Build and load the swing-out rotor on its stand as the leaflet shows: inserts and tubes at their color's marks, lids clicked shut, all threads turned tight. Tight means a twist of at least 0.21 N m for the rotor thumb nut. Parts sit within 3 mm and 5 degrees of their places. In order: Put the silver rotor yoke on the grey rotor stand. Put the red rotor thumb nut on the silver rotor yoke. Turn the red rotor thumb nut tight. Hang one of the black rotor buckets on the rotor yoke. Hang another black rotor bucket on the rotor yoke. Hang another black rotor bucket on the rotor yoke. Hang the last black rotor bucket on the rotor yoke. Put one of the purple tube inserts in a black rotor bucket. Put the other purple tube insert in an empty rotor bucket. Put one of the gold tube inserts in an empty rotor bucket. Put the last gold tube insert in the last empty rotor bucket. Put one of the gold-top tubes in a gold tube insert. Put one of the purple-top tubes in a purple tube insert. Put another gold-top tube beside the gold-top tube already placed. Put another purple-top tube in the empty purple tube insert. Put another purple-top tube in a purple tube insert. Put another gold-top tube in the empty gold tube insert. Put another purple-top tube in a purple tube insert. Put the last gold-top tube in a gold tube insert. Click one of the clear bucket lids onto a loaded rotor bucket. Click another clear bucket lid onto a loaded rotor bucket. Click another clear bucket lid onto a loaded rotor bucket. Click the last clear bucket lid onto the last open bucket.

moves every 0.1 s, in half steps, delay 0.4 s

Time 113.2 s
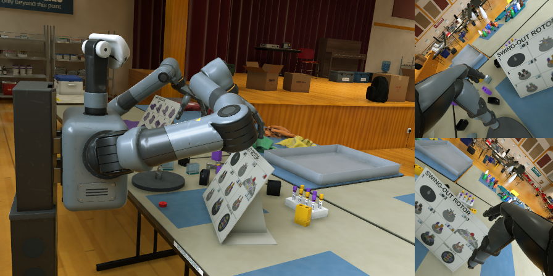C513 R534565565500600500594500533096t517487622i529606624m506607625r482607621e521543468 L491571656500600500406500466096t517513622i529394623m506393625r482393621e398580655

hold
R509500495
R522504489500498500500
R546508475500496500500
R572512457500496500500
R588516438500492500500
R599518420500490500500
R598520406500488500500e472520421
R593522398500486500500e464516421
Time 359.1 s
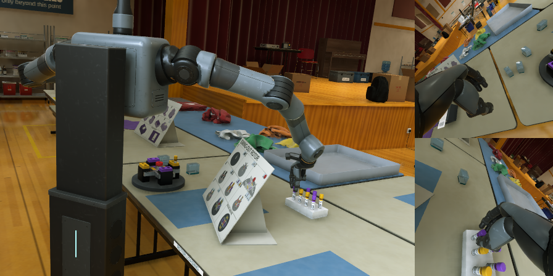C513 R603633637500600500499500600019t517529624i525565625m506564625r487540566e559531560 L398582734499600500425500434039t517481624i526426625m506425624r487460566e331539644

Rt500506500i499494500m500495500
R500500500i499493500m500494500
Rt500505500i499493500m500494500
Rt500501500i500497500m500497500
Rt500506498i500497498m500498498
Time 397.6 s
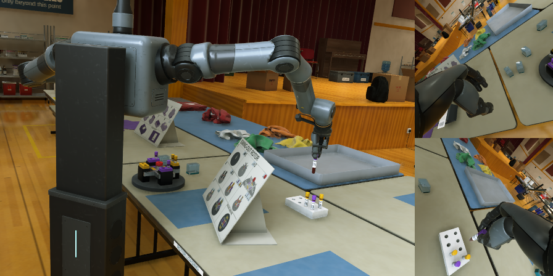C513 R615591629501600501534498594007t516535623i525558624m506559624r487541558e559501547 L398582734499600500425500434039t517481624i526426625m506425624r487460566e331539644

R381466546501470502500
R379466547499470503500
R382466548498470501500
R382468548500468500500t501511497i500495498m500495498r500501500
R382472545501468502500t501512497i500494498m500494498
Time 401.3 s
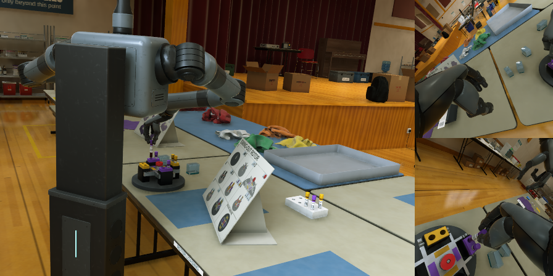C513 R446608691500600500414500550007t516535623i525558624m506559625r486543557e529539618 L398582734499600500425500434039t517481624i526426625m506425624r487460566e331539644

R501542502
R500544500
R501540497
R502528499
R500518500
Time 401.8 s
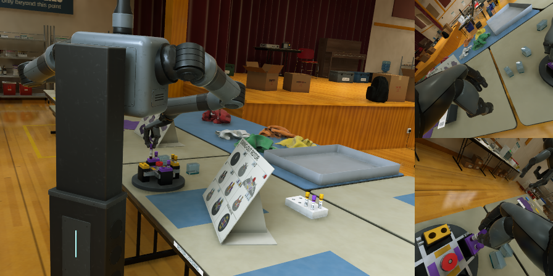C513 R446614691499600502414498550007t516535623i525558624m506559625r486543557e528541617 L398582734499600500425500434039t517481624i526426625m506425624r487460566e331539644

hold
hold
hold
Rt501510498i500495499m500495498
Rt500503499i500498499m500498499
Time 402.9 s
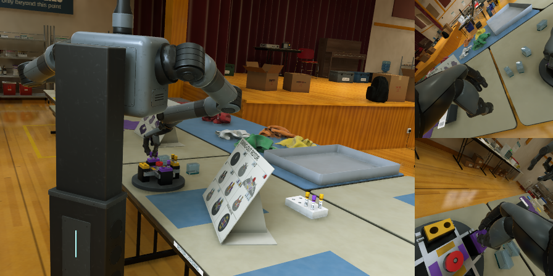C513 R446622690499600502414498550009t516533624i525559624m506560625r486543557e526545616 L398582734499600500425500434039t517481624i526426625m506425624r487460566e331539644

Ri500502500r500498504
Rt501499500r500499505
Rr500499505
Rr500499505
Rr500499505
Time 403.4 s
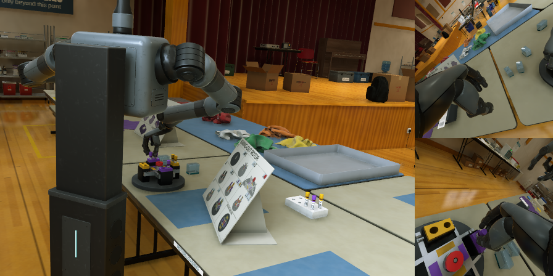C513 R446622690499600502414498550018t516529624i525564625m506564625r486543557e526545616 L398582734499600500425500434039t517481624i526426625m506425624r487460566e331539644

R500498500r500499504
R500496500
R500484500
R503472501
R516468500
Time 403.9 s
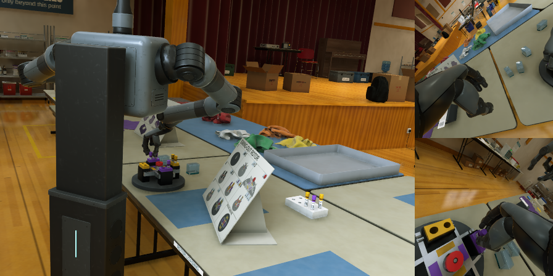C513 R446622690499600502414498550018t517529624i525564625m506564625r487541565e526545616 L398582734499600500425500434039t517481624i526426625m506425624r487460566e331539644

R533468497
R564474494
R595480492
R618484487
R629486481e564464448
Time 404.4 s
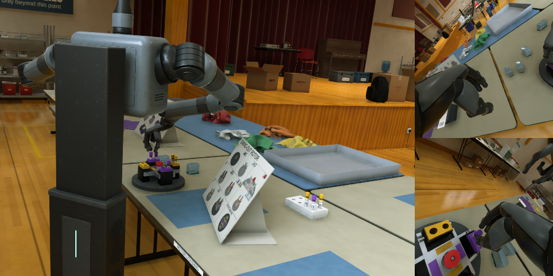C513 R450616690499600502414498550018t517529624i525564625m506564625r487540566e530542615 L398582734499600500425500434039t517481624i526426625m506425624r487460566e331539644

R633490476e559464443
R632490475e551470441
R630494471e543476439
R629496467500502500500e537480438
R630496464500510500500
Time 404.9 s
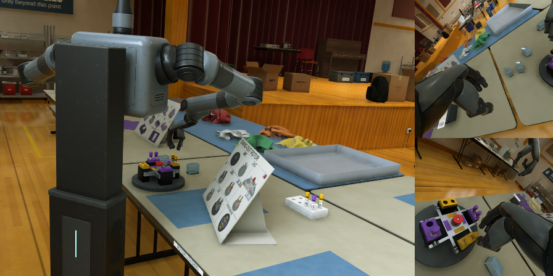C513 R477611687499600503414498550018t517529624i525564625m506564625r487540566e543535606 L398582734499600500425500434039t517481624i526426625m506425624r487460566e331539644

R626496462497516499500
R630498459497522499500
R628500456497528499500e521474438
R624502454497534499500e518468440
R621502453500538500500
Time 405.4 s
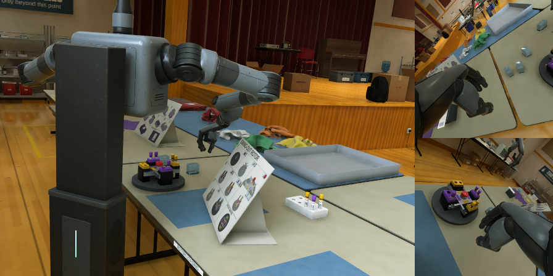C513 R513610678499600503416497554019t517529624i525564625m506564625r487540566e555529588 L398582734499600500425500434039t517481624i526426625m506425624r487460566e331539644

R621504449500542500500
R619506445497542499500
R619506442497544499500
R617508439499544498500e501472460
R614510437500542500500
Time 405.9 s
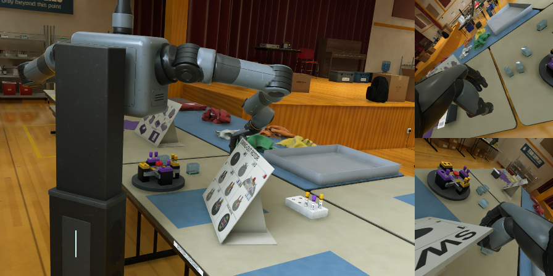C513 R550610664499600503440498580019t517529624i525564625m506564625r487540566e561521567 L398582734499600500425500434039t517481624i526426625m506425624r487460566e331539644

R610512434500538500500
R611516429497536499500
R607518426497532499500
R599522424500526500500
R585524428500518500500e498518489
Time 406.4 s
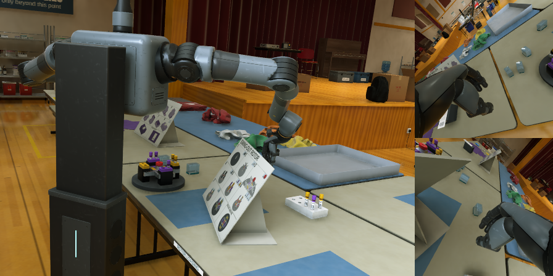C513 R582612647500600502476498597019t517529624i525564625m506564625r487540566e561515556 L398582734499600500425500434039t517481624i526426625m506425624r487460566e331538644

R569524435500512500500e499516498
R552522448500508500500e497522495
R534516463e497520495
R516512476e499514498
R508504490e499502503
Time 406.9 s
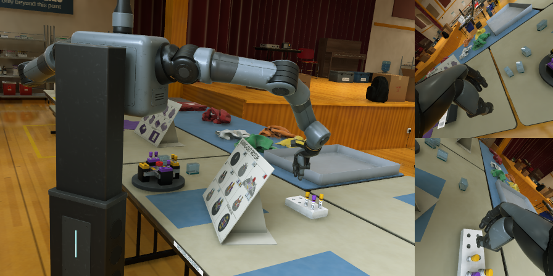C513 R607618628499600501497499600019t517529624i525564625m506564625r487540566e560519552 L398582734499600500425500434039t517481624i526426625m506425624r487460566e331539644

Re499498503
R500500500
hold
hold
hold
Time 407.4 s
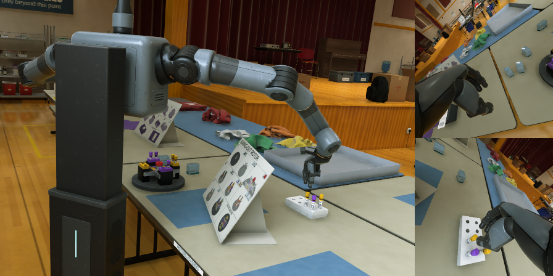C513 R612621622500600501499499600019t517529624i525564625m506564625r487540566e560522551 L398582734499600500425500434039t517481624i526426625m506425624r487460566e331539644

R500514500
R498528501
R498542501
R500546500
R500538500
R500522500
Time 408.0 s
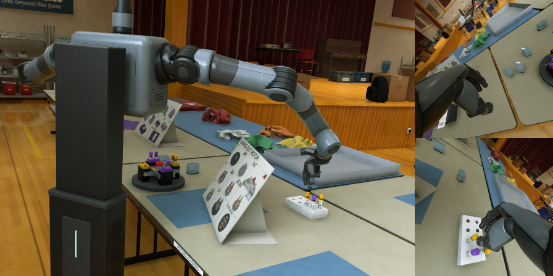C513 R612623622500600501499499600019t517529624i525564625m506564625r487540566e560523552 L398582734499600500425500434039t517481624i526426625m506425624r487460566e331539644

R499510498
hold
hold
hold
Rt500503500i500498500m500496500
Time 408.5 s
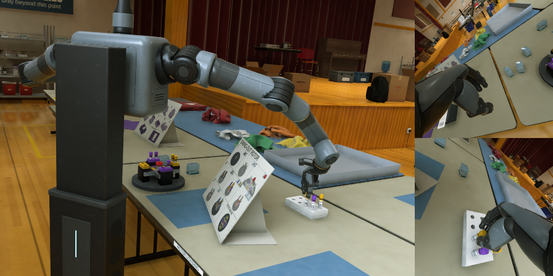C513 R612632622499600501499499600019t517529624i525564625m506564625r487540566e559531556 L398582734499600500425500434039t517481624i526426625m506425624r487460566e331539644

Rt500506500i500495500m500494500
Rm500494500
Rt500505500i500495500m500494500
Rt500500499i500495500m500499499
Rt500502499i500499500m500498499
Rt500508498i500498499m500496498
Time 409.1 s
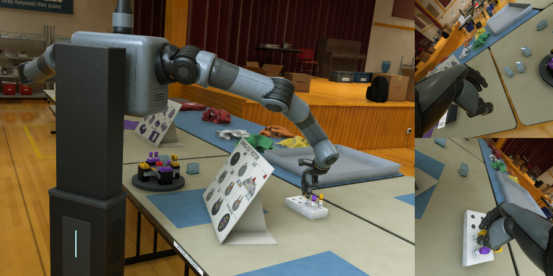C513 R612632622500600501499499600010t517533624i525561625m506560625r487540566e559531555 L398582734499600500425500434039t517481624i526426625m506425624r487460566e331539644

Rt501513497i500497499m500494498r500500497
R500498500i500496499
R500486500i500496498r500500497
R500470500i500495498m500493497r500500497
R498444501r500500497
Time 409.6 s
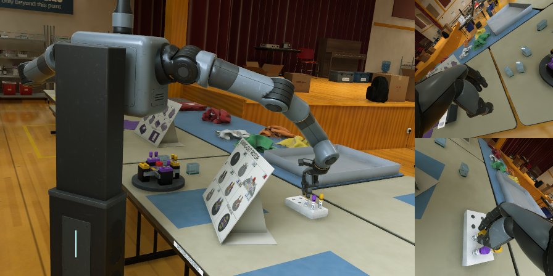C513 R612632622500600501499499600008t517534624i525559625m506558625r487540566e559531555 L398582734499600500425500434039t517481624i526426625m506425624r487460566e331539644

R495424503500498500500r500500497
R477428516500496500500t501511497m500493497r500500497
R454446532500494500500t501512496i500494498m500492497
R427466553500492500500t501513496r500501498e503456501
R407480570500490500500r500501498
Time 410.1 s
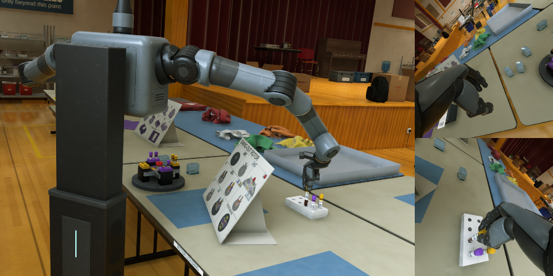C513 R612623622500600501499499600007t517535624i525559624m506559625r487540561e560526553 L398582734499600500425500434039t517481624i526426625m506425624r487460566e331539644

R397488578498486501500m500492496
R393490578501486502500r500501499
R393490578501486502500
R391492579500484500500
R391492579500482500500e504510542
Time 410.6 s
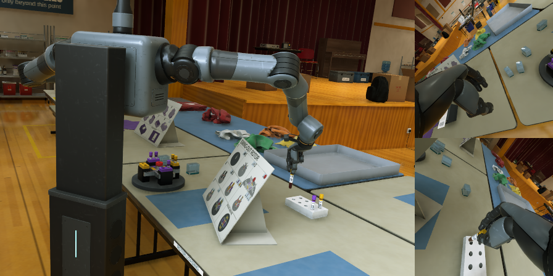C513 R594612635500600501491500600007t517535624i525559624m506558625r487541558e560512550 L398582734499600500425500434039t517481624i526426625m506425624r487460566e331539644

R395492577501482502500e503512547
R392490577503482501500e500522551
R389492571500482500500
R383492558500482500500
R377492544500482500500
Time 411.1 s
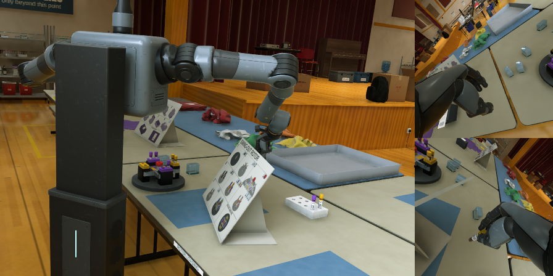C513 R562610659499600500474500597007t517535624i525559624m506558625r487542557e561514561 L398582734499600500425500434039t517481624i526426625m506425624r487460566e331539644

R374490524502482499500
R369492511503482501500
R369494499501482502500
R369494495500482500500e489530532
R368494493500482500500
